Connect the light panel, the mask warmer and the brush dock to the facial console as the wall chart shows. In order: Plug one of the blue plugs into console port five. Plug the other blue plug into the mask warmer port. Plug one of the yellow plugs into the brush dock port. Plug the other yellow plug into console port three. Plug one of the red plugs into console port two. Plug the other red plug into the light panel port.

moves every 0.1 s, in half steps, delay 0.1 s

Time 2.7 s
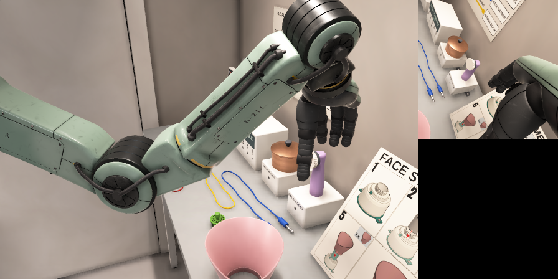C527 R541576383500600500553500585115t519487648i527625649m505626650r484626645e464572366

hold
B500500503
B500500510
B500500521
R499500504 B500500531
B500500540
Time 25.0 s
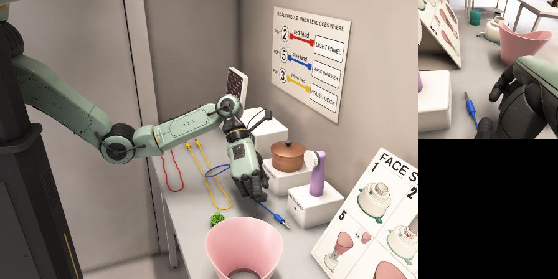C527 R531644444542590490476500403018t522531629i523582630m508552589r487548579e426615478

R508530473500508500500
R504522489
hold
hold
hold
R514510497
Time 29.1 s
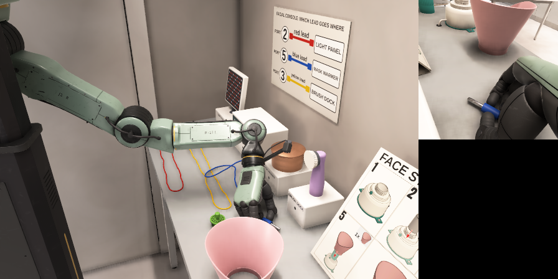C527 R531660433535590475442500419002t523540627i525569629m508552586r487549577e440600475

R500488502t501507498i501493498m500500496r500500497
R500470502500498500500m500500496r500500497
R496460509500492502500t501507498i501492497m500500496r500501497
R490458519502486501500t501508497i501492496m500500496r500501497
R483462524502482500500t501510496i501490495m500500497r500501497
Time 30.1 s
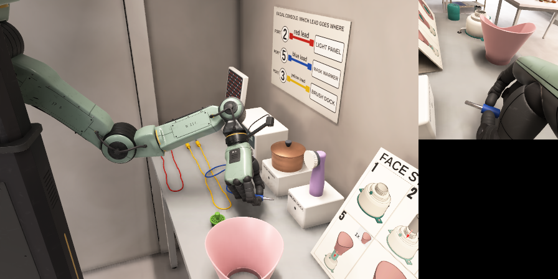C527 R524645445539591489469502405000t522542628i527568631m508554576r486552567e423618478

R478502548504464499500i501482488
R480504548504464499500
R482506547504464501500
R487508548504464501500
R491510549504466499500t503514493i502485491m500501499
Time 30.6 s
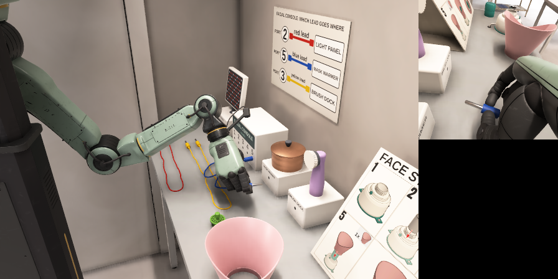C527 R519646460540592506504505400000t522542628i526568631m508554576r487552567e411627479

R502514545504470499500t502510495i501489493
R519520539504478499500t502507497i501492495
R531522530502486500500t502509496i502490494
R533520519t503512495i503488493
R523514509t503514494i503486492
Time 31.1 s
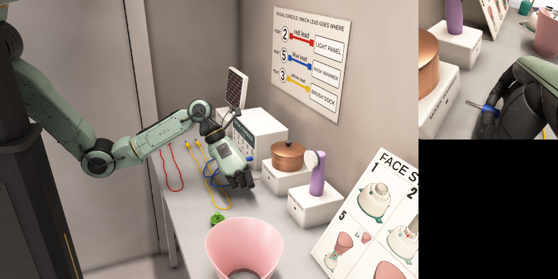C527 R523651471537591517525508404001t522542628i525568631m508555575r487552567e410627481

R507504504502500500500t503515493i503485491
R500498500
Rt502510496i502489494r500500499
Rt502507497i502492495
hold
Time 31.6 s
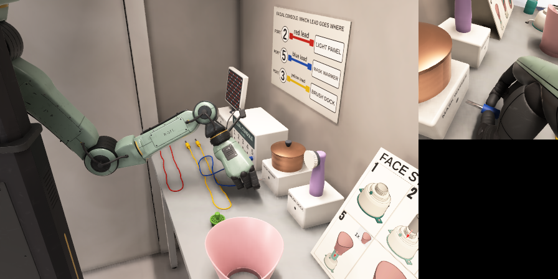C527 R525652471537591518525508404001t522542628i524568631m508555575r487552567e411626481

R502500501500498500500r500500501
R511498504499492502500
R520496508499488504500
R522496507499492504500
R520498506
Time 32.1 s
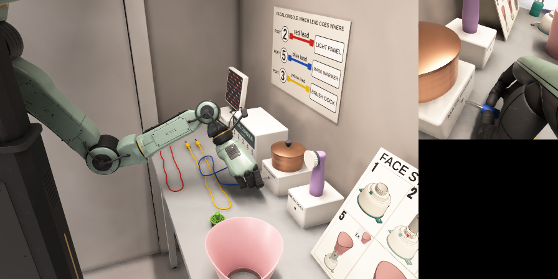C527 R527651473535592519530508405001t523541628i525568631m508555575r486552567e413625481

R511498504
hold
hold
hold
R505500503
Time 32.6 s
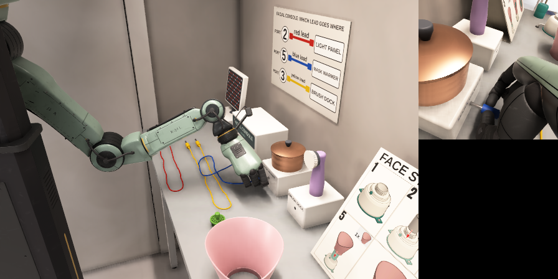C527 R530651473534592519531508405001t523541628i525568631m508555575r486552567e416623481

R511500504
R513498505
R515498505t503509497i502489494m500500501
R516500507t503511496i502488493
R516500507t503513494i502486491
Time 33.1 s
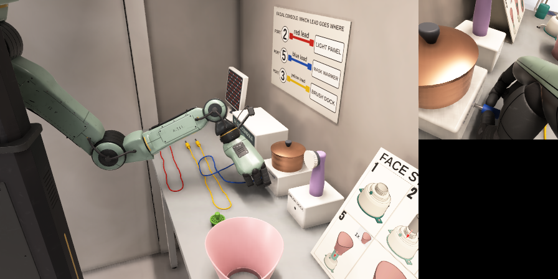C527 R533651474533592519531508405001t522541628i525568630m508555576r486552567e418622481

R518498506t503515493i503484490
R521498510t504517492i504483489
R523498511t505518492i504482489
R525500509i504482488
R520498508500498500500
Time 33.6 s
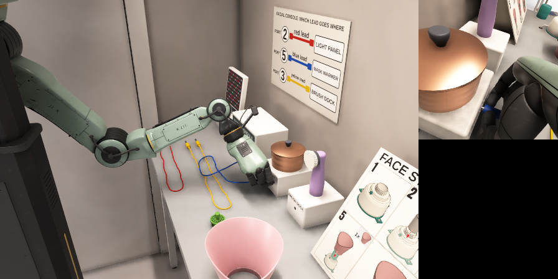C527 R536651475534592519531508405000t521542628i524568631m508555576r486552567e421619482

R520498508t504518491i504482490
R521498510
hold
hold
R512498506
